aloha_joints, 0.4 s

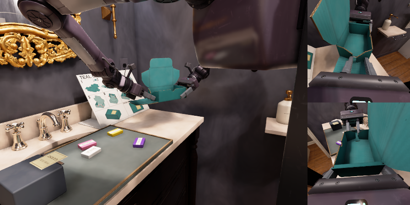R joints 77 45 -103 71 -31 51 -140, 564 -124 151, -3 86 -50, 100 4 0, 105. L joints 87 42 -122 86 -4 34 -114, 542 37 158, 6 -86 -50, -100 -7 0, 35. Torso joints 911. Base. Camera -221 409 344, 86 -44 -24, -46 -89 -3
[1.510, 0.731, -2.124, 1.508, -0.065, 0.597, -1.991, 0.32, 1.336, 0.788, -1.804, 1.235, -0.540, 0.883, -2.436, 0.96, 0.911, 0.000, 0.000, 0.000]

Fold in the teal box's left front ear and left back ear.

[1.498, 0.685, -2.097, 1.500, -0.064, 0.552, -1.966, 0.32, 1.349, 0.767, -1.827, 1.219, -0.550, 0.916, -2.459, 0.91, 0.911, 0.000, 0.000, 0.000]
